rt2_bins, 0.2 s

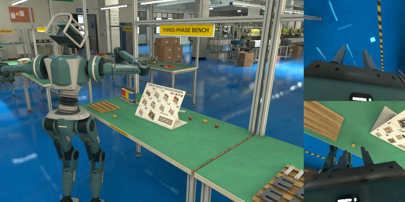R 319 -289 1124, 0 0 -100, 0 -100 0, 39. L 265 719 988, 0 0 -100, -32 95 0, 50. Base. Camera -1487 -837 1506, 94 15 -30, 15 -99 0

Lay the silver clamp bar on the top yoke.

0 128 128 128 128 128 128 164 128 128 128 128 128 128 139 120 127 104
